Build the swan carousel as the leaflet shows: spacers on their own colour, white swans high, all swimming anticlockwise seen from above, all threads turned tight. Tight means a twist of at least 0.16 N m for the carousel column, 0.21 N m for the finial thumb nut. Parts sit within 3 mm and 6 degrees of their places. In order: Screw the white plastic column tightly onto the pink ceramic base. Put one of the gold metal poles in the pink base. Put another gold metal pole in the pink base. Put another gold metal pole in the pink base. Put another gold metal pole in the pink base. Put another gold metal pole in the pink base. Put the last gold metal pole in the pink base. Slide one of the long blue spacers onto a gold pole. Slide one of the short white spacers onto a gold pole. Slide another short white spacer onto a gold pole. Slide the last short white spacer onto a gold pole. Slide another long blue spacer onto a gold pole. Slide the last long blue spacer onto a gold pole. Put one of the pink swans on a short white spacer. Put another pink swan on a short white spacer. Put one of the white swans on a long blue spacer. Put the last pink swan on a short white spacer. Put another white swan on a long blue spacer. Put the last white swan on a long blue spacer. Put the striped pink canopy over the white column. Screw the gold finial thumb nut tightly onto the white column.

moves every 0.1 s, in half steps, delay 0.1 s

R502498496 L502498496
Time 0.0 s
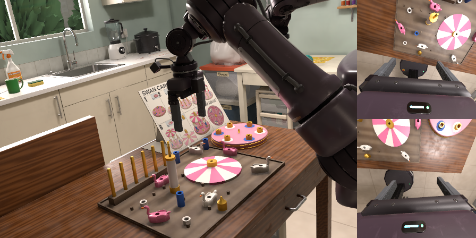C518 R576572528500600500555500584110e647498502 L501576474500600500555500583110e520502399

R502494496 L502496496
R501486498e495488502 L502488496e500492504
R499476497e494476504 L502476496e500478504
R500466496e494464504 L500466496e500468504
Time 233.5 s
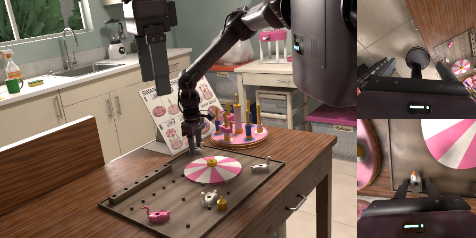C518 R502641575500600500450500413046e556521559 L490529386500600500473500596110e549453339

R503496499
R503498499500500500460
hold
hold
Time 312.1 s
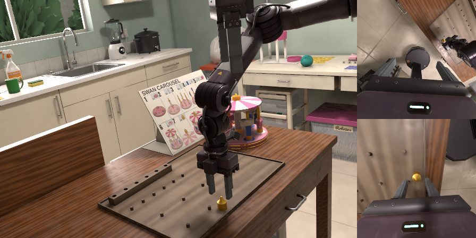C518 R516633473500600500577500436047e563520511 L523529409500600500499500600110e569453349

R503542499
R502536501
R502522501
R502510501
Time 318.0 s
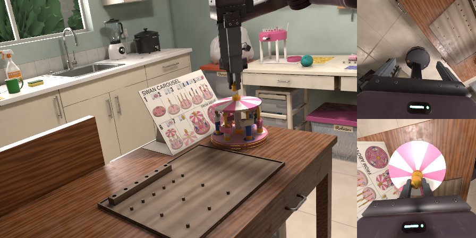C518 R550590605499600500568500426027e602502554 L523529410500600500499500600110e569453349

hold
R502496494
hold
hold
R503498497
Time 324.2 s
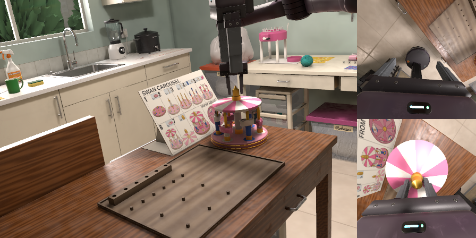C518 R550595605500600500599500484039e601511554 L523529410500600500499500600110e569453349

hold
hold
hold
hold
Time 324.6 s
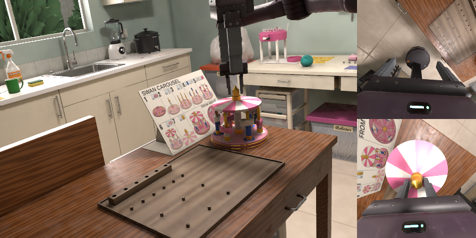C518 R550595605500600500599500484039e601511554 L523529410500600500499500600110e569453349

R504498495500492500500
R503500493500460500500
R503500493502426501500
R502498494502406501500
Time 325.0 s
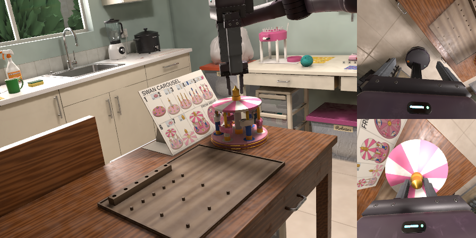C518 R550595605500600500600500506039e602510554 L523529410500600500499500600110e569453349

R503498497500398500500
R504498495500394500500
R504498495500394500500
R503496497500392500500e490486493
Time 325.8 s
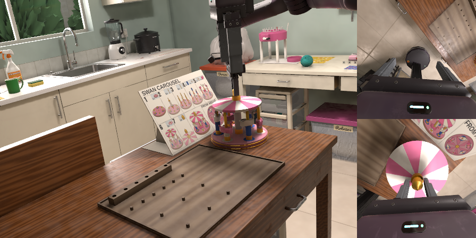C518 R550595605500600500489500599039e602506554 L523529410500600500499500600110e569453349

R503498497500394500500e491502496
R503498497500394500500
R502498496500392500500e488506497
R502496496500392500500
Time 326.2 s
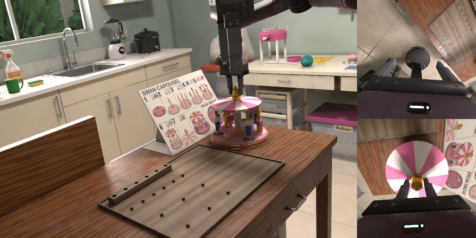C518 R550595605500600500420500559039e603504554 L523529410500600500499500600110e569453349

R504498495501392498500e488506497
R503498497502392501500
R505498498500394500500e492504499
R503496497500394500500
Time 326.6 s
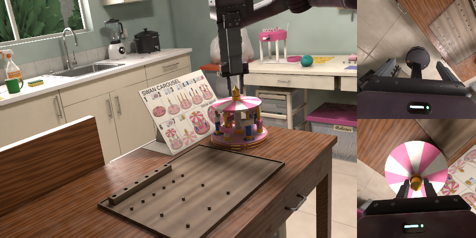C518 R550595605500600500402500480039e603505554 L523529410500600500499500600110e569453349

R502498496500394500500e488504497
R502498496500392500500
R504498495500392500500e493506497
R502496494500394500500
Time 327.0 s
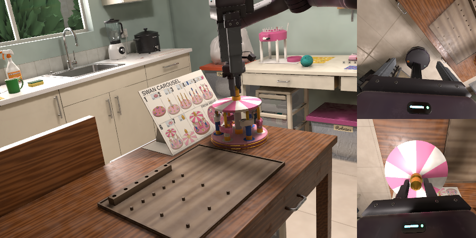C518 R550595605500600500449500414039e602504554 L523529410500600500499500600110e568453349

R503498497500396500500e490506498
R502496496500402500500
R506498496500416500500e494506500
R502496496500450500500
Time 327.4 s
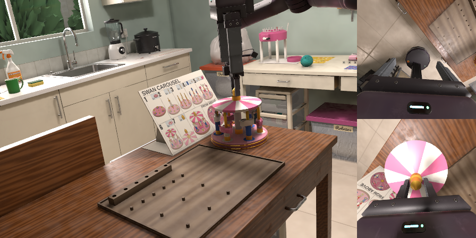C518 R550595605500600500523500403039e602504554 L523529410500600500499500600110e569453349

R505498498500484500500
hold
hold
R502498496500500500480
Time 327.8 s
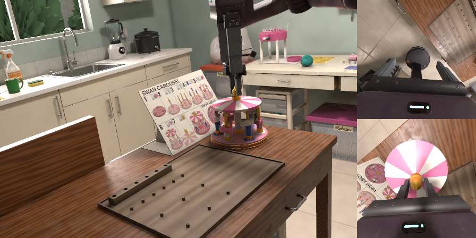C518 R550595605500600500537500407039e603505554 L523529410500600500499500600110e569453349

hold
hold
R504496495
hold
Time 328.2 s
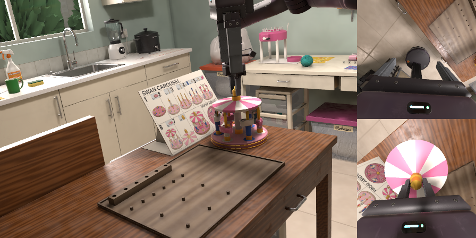C518 R550595605500600500537500407028e602505554 L523529410500600500499500600110e569453349

hold
hold
R504496495500500500491
hold
hold
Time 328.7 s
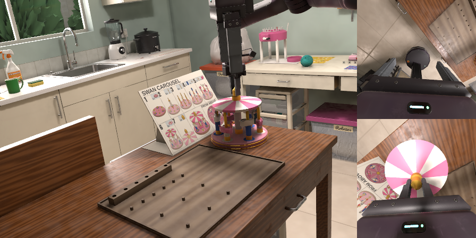C518 R550595605500600500537500407027e602505554 L523529410500600500499500600110e569453349

R504496495500538500500
R504496495500578500500
R505496493502598501500
R505498493502604501500
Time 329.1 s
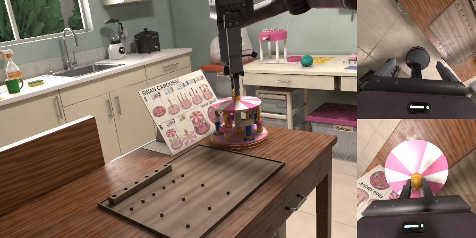C518 R550595605500600500508500400027e602506554 L523529410500600500499500600110e569453349

R505498493500606500500
R505498493500606500500
R506498492500606500500
R504498491500608500500
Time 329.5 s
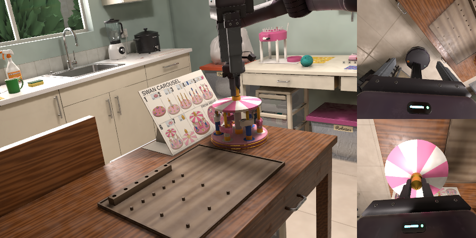C518 R550595605500600500433500426027e602509554 L523529410500600500499500600110e569453349

R504498491500608500500e490502493
R504498491500606500500e489496495
R504498491500606500500e486504496
R502498490500606500500e487504495
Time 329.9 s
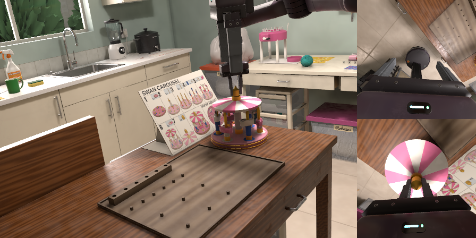C518 R550596606500600500400500499027e603509554 L523529410500600500499500600110e569453349

R502498490500608500500e489500495
R502498490499608502500e491506496 Le495500507
R501498492499606502500e489506495
R501498492500606500500e487502495
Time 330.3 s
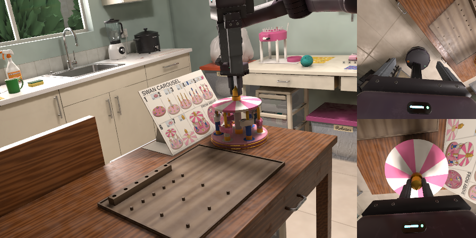C518 R551596605500600500440500580027e602509554 L523528410500600500499500600110e569453349

R501498492500606500500e489504495 Le497502507
R499498491502606501500e490506498
R499498493502606501500e489504495
R500498494499606502500
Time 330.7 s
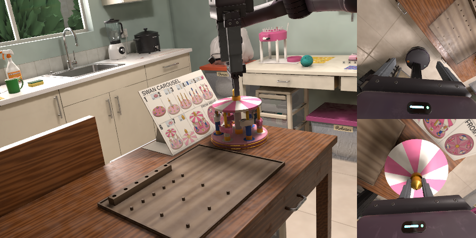C518 R551596605501600500508500600027e602509554 L523528410500600500499500600110e569453349

R500498494502608501500e491504496
R500498494502608501500
R500498496499606502500e489498495
R500498496499604502500
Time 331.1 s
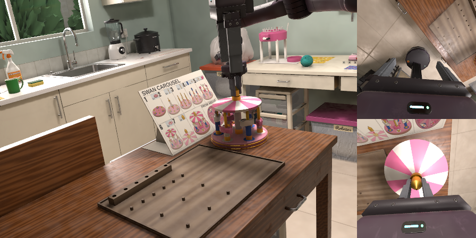C518 R551596605500600500579500561027e602510554 L523529410500600500499500600110e569453349

R502498496502600501500
R502498496502588501500
R502498494500552500500
hold
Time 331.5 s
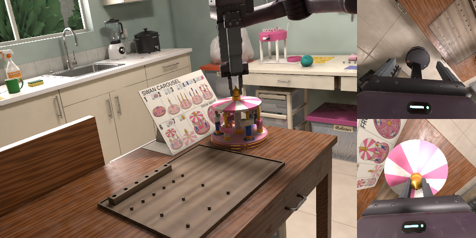C518 R550596605500600500600500490027e602511554 L523529410500600500499500600110e569454349

hold
R502498494500500500512
hold
hold
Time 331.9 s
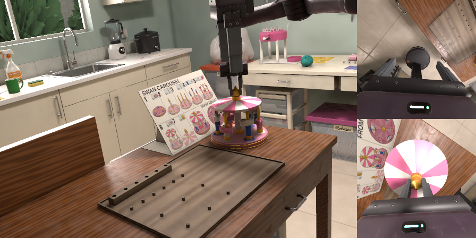C518 R550596605500600500599500483027e601511554 L523529410500600500499500600110e569454349

hold
hold
hold
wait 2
R506496496
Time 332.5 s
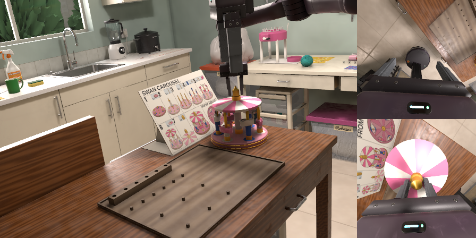C518 R550596605500600500599499483039e601511554 L523529410500600500499500600110e569454349

hold
hold
hold
R504498495502462501500
R504498495502424501500
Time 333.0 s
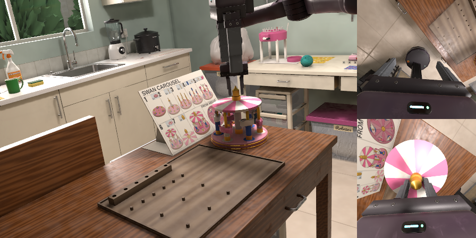C518 R550596605500600500599499483039e602511554 L523529410500600500499500600110e569454349

R503496497500406500500e489486495
R502496496500398500500
R500496496500394500500
R504498495500392500500
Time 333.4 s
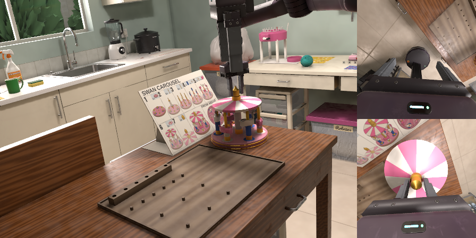C518 R550596605500600500587500549039e603508555 L523529410500600500499500600110e569453349

R502496496500392500500
R505496498501394498500
R503496497500394500500
R502498494500394500500
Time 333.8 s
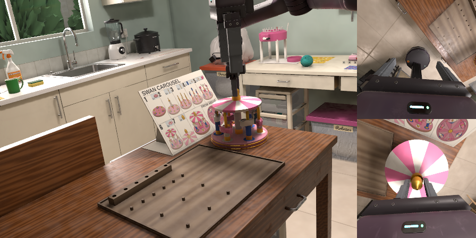C518 R550596605500600500522500598039e603506554 L523529410500600500499500600110e569453349

R502496496500392500500
R503496497500392500500e490500498
R502496496502394501500
R503498497502394501500e496506498
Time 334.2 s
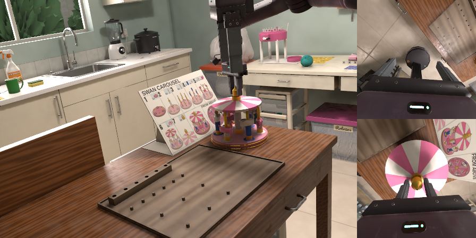C518 R550595605500600500443500582039e603505554 L523529410500600500499500600110e569453349

R503498497500394500500
R503498497501394498500e487504495
R502496496500392500500
R502496494500392500500e492508499
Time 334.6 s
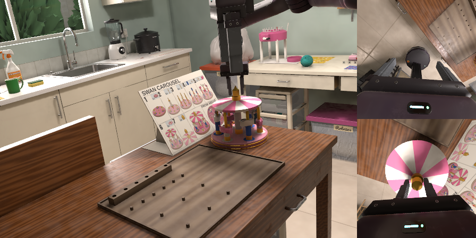C518 R550596605500600500400500503039e603504554 L523529410500600500499500600110e569453349

R502496494500392500500
R505498498500394500500e489502495
R503496497500394500500e489504495
R502496496502394501500
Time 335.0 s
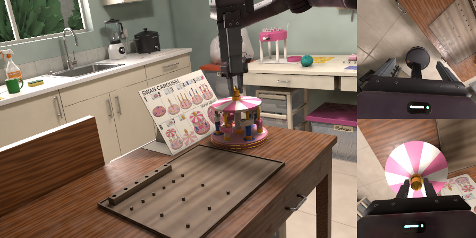C518 R550595605500600500423500436039e603505554 L523529410500600500499500600110e569453349

R502498496502392501500e494504498
R503498497500394500500
R506498496501402498500e489508495
R502496496500416500500
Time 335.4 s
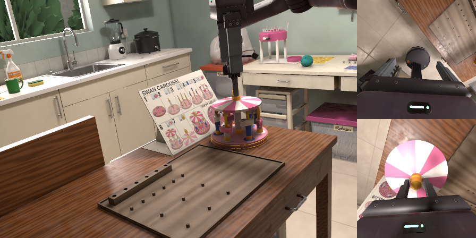C518 R551596605500600500495500400039e603504554 L523529410500600500499500600110e569453349

R503498497500450500500
hold
R504496495500498500500
hold
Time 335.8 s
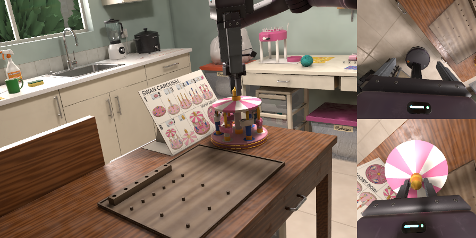C518 R550595605500600500535500406039e603504554 L523529410500600500499500600110e568453349

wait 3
R502498496
R499498497
hold
hold
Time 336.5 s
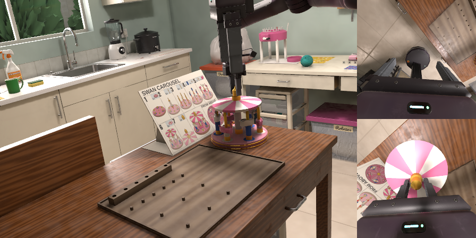C518 R550595605500600500535500406039e602505554 L523529410500600500499500600110e568453349

hold
R504496495500500500480
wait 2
R503498497
hold
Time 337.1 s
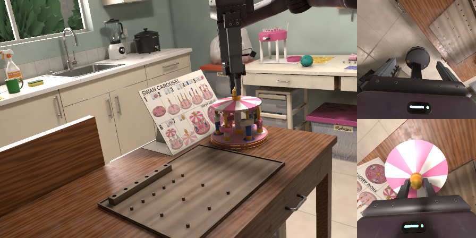C518 R550595605500600500535500406030e602505554 L523529410500600500499500600110e568453349

hold
hold
hold
R504498495500538500500
R504498495500576500500
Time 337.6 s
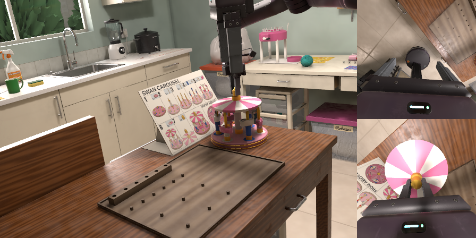C518 R550595605500600500531500405027e602505554 L523529410500600500499500600110e568453349

R504498495500594500500
R504498495500602500500
R504498495502606501500
R503498493502608501500
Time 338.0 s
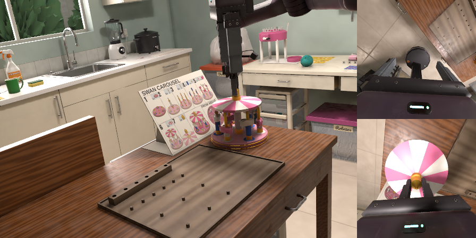C518 R550595605500600500458500409027e602507554 L523529410500600500499500600110e568453349

R503498493500608500500
R503500493500608500500
R503500493500606500500e489502495
R503500493500606500500e489498495
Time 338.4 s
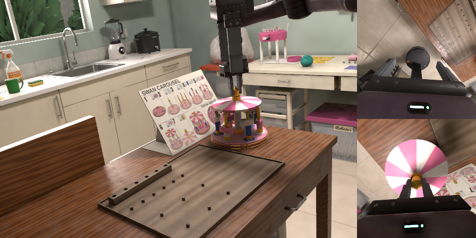C518 R550595606500600500405500470027e602510554 L523529410500600500499500600110e568453349

R503500493500606500500e490506493
R501500492499606502500e492504499
R501500492499606502500e493504497
R501500492500606500500e487502495
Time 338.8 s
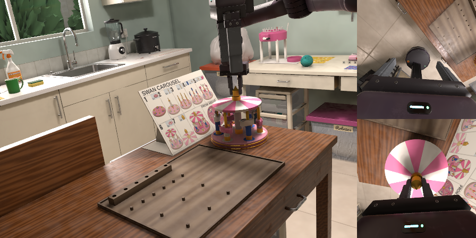C518 R551595605500600500413500550027e602509554 L523529410500600500499500600110e569453349

R500500494500608500500e485502494
R499500493500608500500
R499500493502606501500
R499500493501606503500e494502500
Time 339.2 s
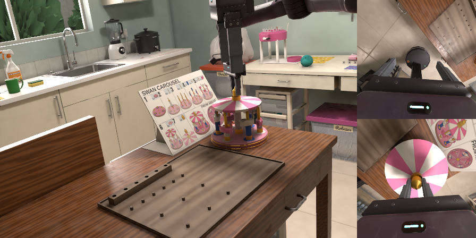C518 R551595605501600500479500598027e601510554 L523529410500600500499500600110e569454349

R500500496499606502500 Le494498504
R498500495499606502500e487502495
R500500496502606501500
R500500496502606501500e494498500
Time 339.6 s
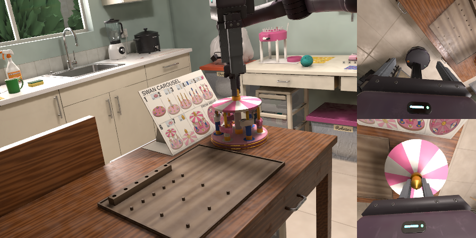C518 R551595605500600500557500582027e601510554 L523529410500600500499500600110e568453349

R500500496502606501500
R500500496502606501500e492502499
R502500496502598501500
R502500496500584500500
